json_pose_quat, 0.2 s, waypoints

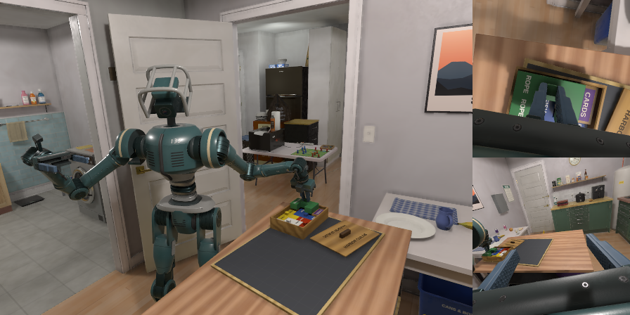R 441 -192 428, 17 98 -7, 98 -17 3, 110. L -143 608 97, -33 16 -93, 44 90 0, 16. Base. Camera 1217 635 685, -93 -26 -26, -26 97 -5
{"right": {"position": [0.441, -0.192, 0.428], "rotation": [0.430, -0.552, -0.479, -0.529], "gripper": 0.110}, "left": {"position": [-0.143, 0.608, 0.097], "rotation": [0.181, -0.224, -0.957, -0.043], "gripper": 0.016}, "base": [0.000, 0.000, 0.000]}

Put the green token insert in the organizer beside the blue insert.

{"right": {"position": [0.442, -0.192, 0.428]}, "left": {"position": [-0.143, 0.607, 0.084], "gripper": 0.007}}
